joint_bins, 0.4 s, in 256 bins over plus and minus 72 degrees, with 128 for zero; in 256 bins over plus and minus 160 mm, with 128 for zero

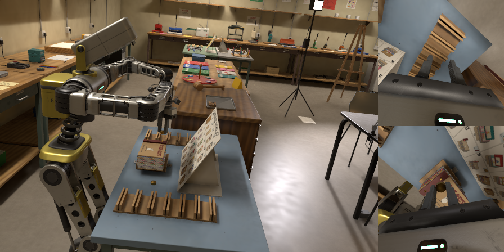R joints 88 2 -86 88 -92 94 -158, 389 74 168, 0 0 -100, 89 -45 0, 24. L joints 100 79 -98 119 -88 91 60, 360 345 173, 0 0 -100, -36 93 0, 40. Torso joints 434. Base. Camera 507 -1381 742, 0 94 -35, 99 3 10

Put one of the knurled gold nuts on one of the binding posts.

128 127 128 126 128 128 126 1 128 128 128 128 128 128 128 93 128 128 128 128
